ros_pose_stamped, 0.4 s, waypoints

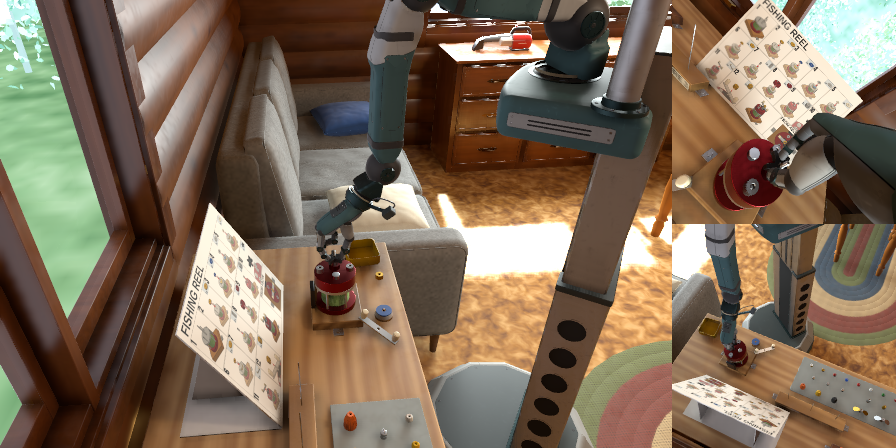R 417 339 157, 0 0 -100, 75 66 0, 7, tips 17 31 124, 16 61 124, 7 44 64. Base. Camera -72 1126 839, 44 -72 -54, -86 -51 -1
pose: {position: {x: 0.4167, y: 0.3389, z: 0.1568}, orientation: {x: -0.409, y: -0.912, z: 0.000, w: 0.000}}
gripper: {position: 0.0066}
thumb: {thumb_x: 0.0167, thumb_y: 0.0309, thumb_z: 0.1236}
index: {index_x: 0.0156, index_y: 0.0615, index_z: 0.1239}
middle: {middle_x: 0.0065, middle_y: 0.0436, middle_z: 0.0640}
base: {forward: 0.0000, left: 0.0000, turn_left: 0.000}

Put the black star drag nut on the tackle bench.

pose: {position: {x: 0.4178, y: 0.3389, z: 0.1596}, orientation: {x: -0.414, y: -0.910, z: -0.001, w: 0.000}}
gripper: {position: 0.0000}
thumb: {thumb_x: 0.0166, thumb_y: 0.0477, thumb_z: 0.1184}
index: {index_x: 0.0175, index_y: 0.0488, index_z: 0.1197}
middle: {middle_x: 0.0065, middle_y: 0.0443, middle_z: 0.0632}
base: {forward: -0.0001, left: 0.0000, turn_left: 0.000}
